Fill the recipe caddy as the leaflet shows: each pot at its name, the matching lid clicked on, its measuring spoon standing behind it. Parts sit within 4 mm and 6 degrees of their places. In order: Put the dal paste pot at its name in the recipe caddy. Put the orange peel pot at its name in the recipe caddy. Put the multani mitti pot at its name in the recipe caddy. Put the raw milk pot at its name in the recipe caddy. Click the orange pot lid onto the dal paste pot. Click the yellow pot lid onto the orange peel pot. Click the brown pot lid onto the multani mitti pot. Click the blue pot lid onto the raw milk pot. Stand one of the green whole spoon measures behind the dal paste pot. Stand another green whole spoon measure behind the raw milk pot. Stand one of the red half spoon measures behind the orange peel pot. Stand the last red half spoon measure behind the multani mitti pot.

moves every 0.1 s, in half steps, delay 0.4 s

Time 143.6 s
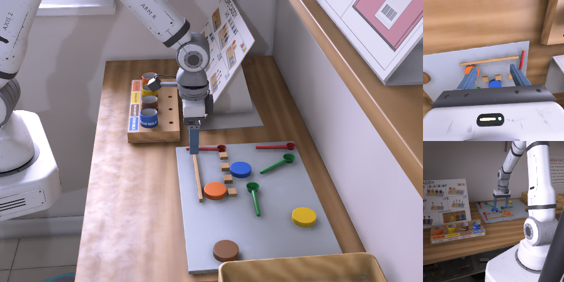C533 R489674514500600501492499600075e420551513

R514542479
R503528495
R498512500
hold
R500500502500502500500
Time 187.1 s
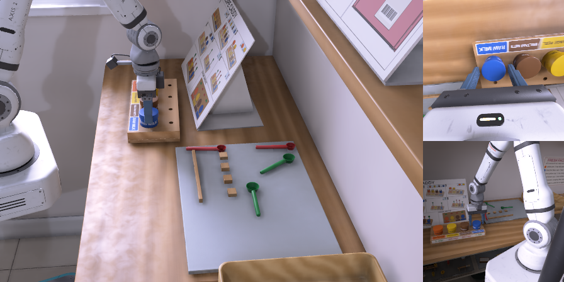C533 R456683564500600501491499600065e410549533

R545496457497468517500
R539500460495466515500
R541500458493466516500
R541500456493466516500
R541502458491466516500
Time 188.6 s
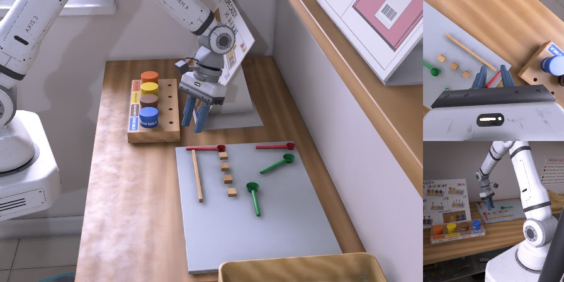C533 R487675533475593473424499565032e433561528

R546500455483466505500
R548500454483466505500
R549498456482466503500
R549498456482466503500
R549498456484466501500
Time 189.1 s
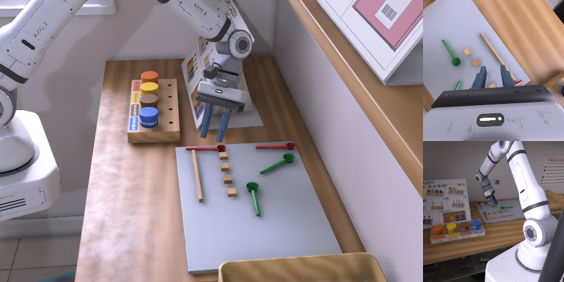C533 R500674520479586453408499539032e441567529

R550502454484466499500
R556516451486472499500
R556532453490480500500
R537540469
R514538487
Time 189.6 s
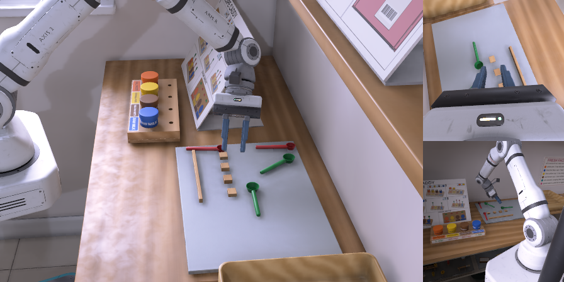C533 R513674508494576435400499508032e446572528

R500522498
hold
hold
hold
R500512490502498500500
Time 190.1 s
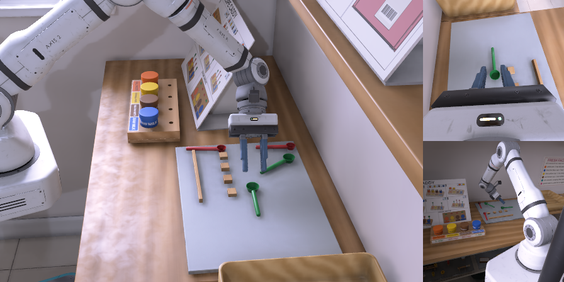C533 R524682499504571430400499493032e453579526

R502524477
R502536467504498499500
R502542465504496499500
R501536471
R500526480
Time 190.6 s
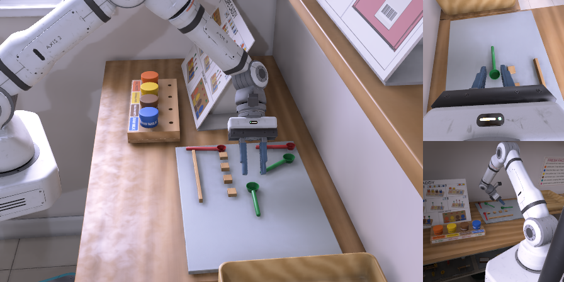C533 R524684498505571430400499493032e453580526

hold
R502504498
hold
R500500498500500500468
hold
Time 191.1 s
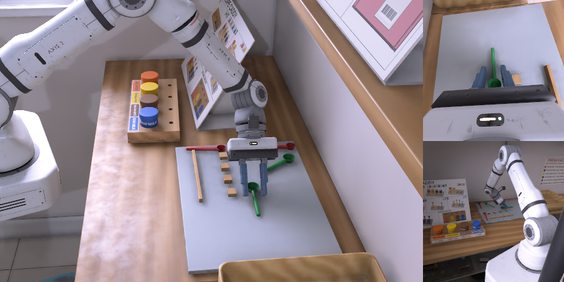C533 R524693490506572431400500491032e457584522

hold
R500500500
hold
hold
hold
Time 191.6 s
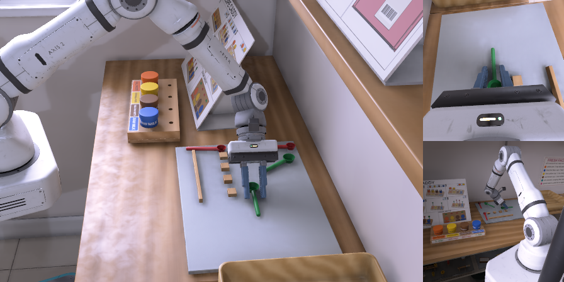C533 R524694490506572431400500491022e457584521

hold
R498480502
R496458509
R482440532502504500500
R468438559502510500500
R456452581502520500500
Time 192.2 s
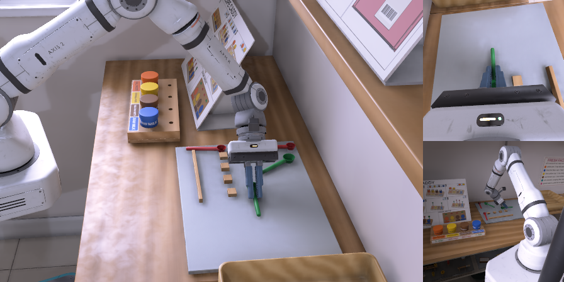C533 R524694490506572431400500491009e457584521

R450468591504530501500
R448482593510536500500
R450488593512538500500
R452488590516538497500
R452490590518536497500
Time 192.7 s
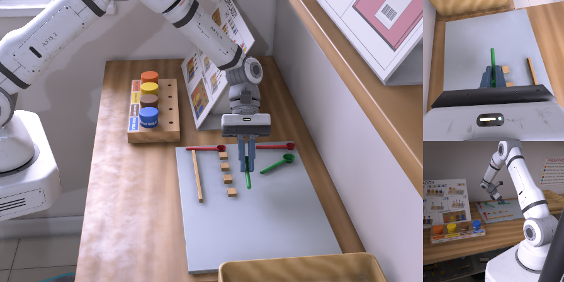C533 R517680504500574432400501501009e448575529

R453490588519534494500
R457492585519534492500
R460492583521534492500
R462494582522532490500
R464494580522532486500
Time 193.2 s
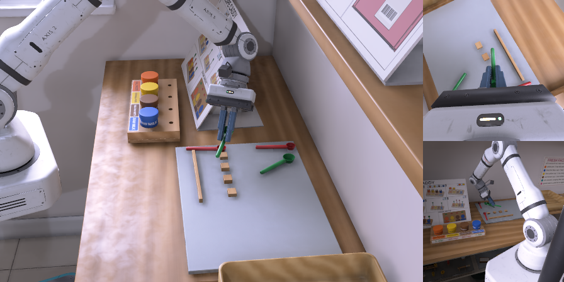C533 R503676528482582446406501533009e443572536

R466492578522530486500
R467492575523528483500
R469492573523528481500
R470492571521528480500
R474492568520526478500
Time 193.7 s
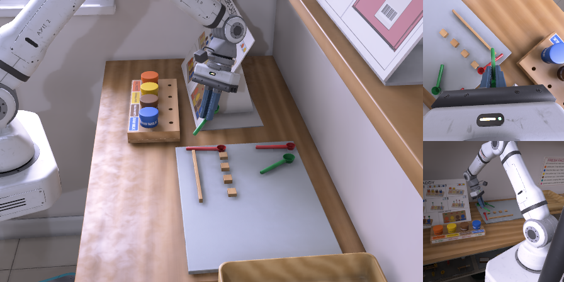C533 R494674548478591466418501557009e437567538

R476492566520526476500
R475492564520526476500
R477492561518524476500
R480490559518522474500
R480490559517522472500
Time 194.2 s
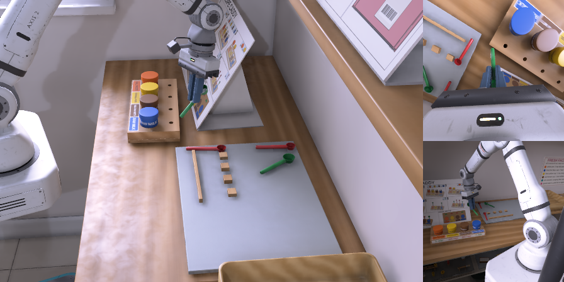C533 R486672568489599489435501576009e426559538

R480490557515522471500
R481490552513522469500
R483490550511520470500
R483490550511520470500
R484490548511520470500
